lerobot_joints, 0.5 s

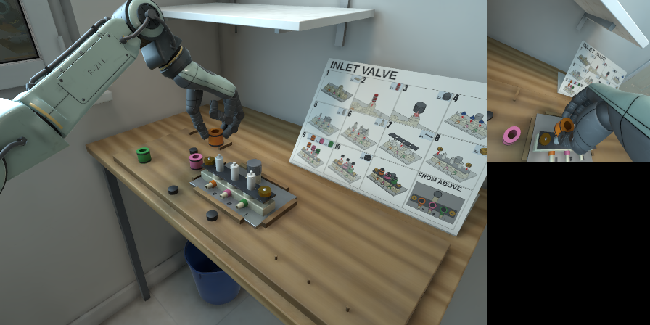R joints 36 5 111 -23 -86 36, 448 -349 161, 0 0 -100, 23 -97 0, 26, tips 20 33 149, 31 77 150, 9 78 150, -14 51 68. Torso joints 784. Base. Camera -176 -351 448, 85 -8 -52, -11 -99 -2
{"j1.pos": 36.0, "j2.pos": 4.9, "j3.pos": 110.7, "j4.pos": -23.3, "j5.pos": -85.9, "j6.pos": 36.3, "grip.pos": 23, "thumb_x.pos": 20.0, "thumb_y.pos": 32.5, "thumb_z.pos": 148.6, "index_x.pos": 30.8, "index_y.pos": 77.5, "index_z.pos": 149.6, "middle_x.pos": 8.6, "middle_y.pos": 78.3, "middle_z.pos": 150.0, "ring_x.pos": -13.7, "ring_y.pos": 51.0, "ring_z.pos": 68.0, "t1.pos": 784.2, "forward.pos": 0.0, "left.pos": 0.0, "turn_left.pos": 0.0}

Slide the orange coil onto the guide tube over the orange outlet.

{"j1.pos": 38.6, "j2.pos": 2.8, "j3.pos": 113.1, "j4.pos": -21.2, "j5.pos": -84.9, "j6.pos": 32.6, "grip.pos": 10, "thumb_x.pos": 19.9, "thumb_y.pos": 41.1, "thumb_z.pos": 146.7, "index_x.pos": 30.0, "index_y.pos": 74.2, "index_z.pos": 148.8, "middle_x.pos": 8.3, "middle_y.pos": 72.5, "middle_z.pos": 148.1, "ring_x.pos": -13.6, "ring_y.pos": 50.6, "ring_z.pos": 68.4, "t1.pos": 784.2, "forward.pos": 0.0, "left.pos": 0.0, "turn_left.pos": 0.0}
